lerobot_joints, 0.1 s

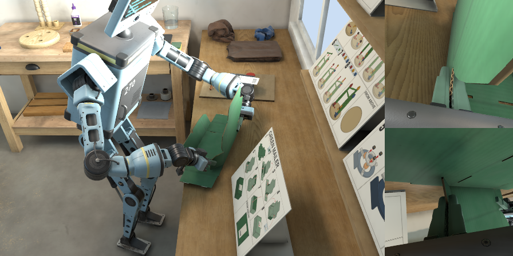R joints 54 50 -55 102 -107 34 -20, 528 -168 853, 47 65 -59, -80 60 2, 2. L joints 63 25 -44 59 111 -72 -86, 562 107 848, -2 -91 -41, -100 1 3, 3. Torso joints 461. Base. Camera 916 -1368 1938, -30 76 -58, 94 34 -4
{"right_j1.pos": 54.1, "right_j2.pos": 50.2, "right_j3.pos": -55.1, "right_j4.pos": 102.1, "right_j5.pos": -106.8, "right_j6.pos": 33.5, "right_j7.pos": -19.9, "right_grip.pos": 2, "left_j1.pos": 62.9, "left_j2.pos": 25.0, "left_j3.pos": -44.2, "left_j4.pos": 58.6, "left_j5.pos": 110.9, "left_j6.pos": -71.6, "left_j7.pos": -86.4, "left_grip.pos": 2, "t1.pos": 461.1, "forward.pos": 0.0, "left.pos": 0.0, "turn_left.pos": 0.0}

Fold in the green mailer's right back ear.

{"right_j1.pos": 46.5, "right_j2.pos": 47.5, "right_j3.pos": -48.5, "right_j4.pos": 108.2, "right_j5.pos": -129.5, "right_j6.pos": 36.9, "right_j7.pos": 2.0, "right_grip.pos": 0, "left_j1.pos": 62.5, "left_j2.pos": 24.8, "left_j3.pos": -43.9, "left_j4.pos": 57.8, "left_j5.pos": 111.1, "left_j6.pos": -71.7, "left_j7.pos": -87.7, "left_grip.pos": 0, "t1.pos": 461.3, "forward.pos": 0.0, "left.pos": -0.1, "turn_left.pos": 0.0}
